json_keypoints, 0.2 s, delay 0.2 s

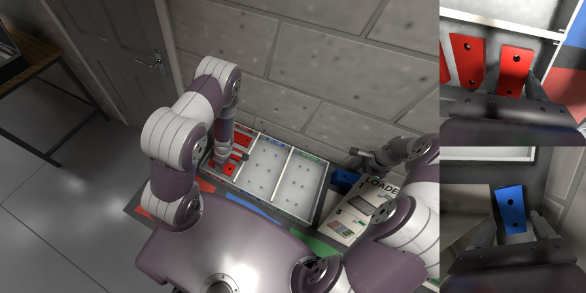R 531 -314 90, 0 1 -100, 98 19 0, 74. L 330 196 48, 0 0 -100, -100 1 0, 54. Base. Camera 3 32 835, 44 24 -86, 48 -88 0
{"right": {"points": [530.6, -315.2, 209.8, 484.8, -323.4, 89.6, 576.8, -305.3, 89.9]}, "left": {"points": [329.9, 195.9, 168.5, 293.4, 196.0, 48.4, 367.0, 195.5, 48.6]}, "base": [0.0, 0.0, 0.000]}

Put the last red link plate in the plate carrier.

{"right": {"points": [530.4, -315.3, 210.0, 484.5, -323.5, 89.9, 576.5, -305.4, 90.1]}, "left": {"points": [330.2, 195.6, 160.4, 298.8, 195.5, 40.3, 362.2, 195.1, 40.5]}, "base": [0.1, 0.0, 0.000]}
